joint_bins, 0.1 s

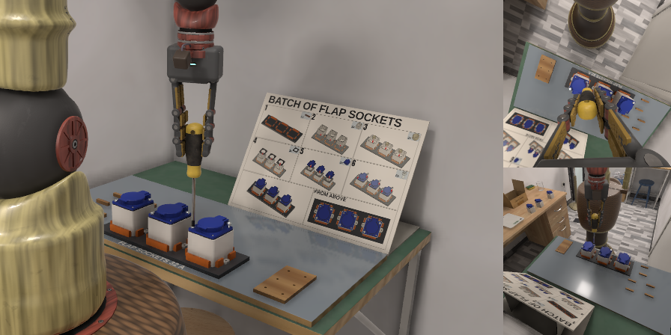R joints -20 3 31 98 0 47 -6, 508 172 249, 0 0 -100, -44 90 0, 31. Torso joints 280. Camera -309 -507 559, 79 53 -31, 57 -82 5

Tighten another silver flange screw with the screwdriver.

128 128 128 128 128 128 168 42 128
